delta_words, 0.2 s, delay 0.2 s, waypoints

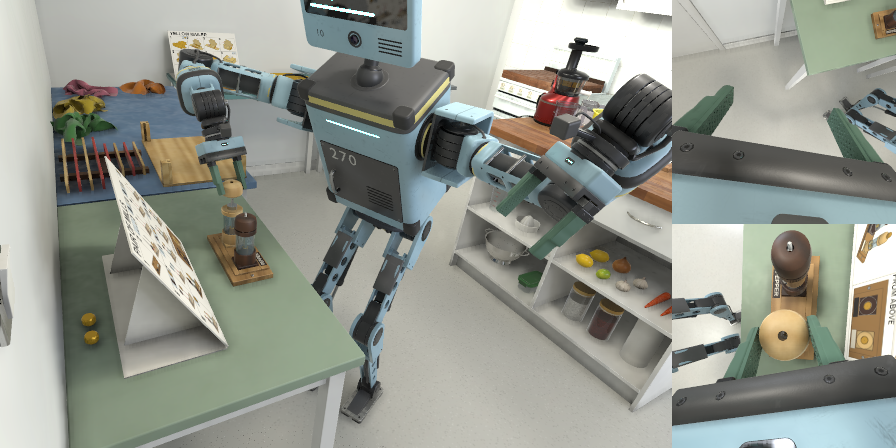R -211 497 1027, 34 87 -35, -73 0 -69, 52. L 302 289 561, -51 86 -3, -6 0 100, 110. Base. Camera 678, 5 49 87, 99 -11 0

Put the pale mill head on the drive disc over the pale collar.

R left 1 down 25 tipaway 1 tipright 2 close 10 L right 1 tipaway 0 B500500500
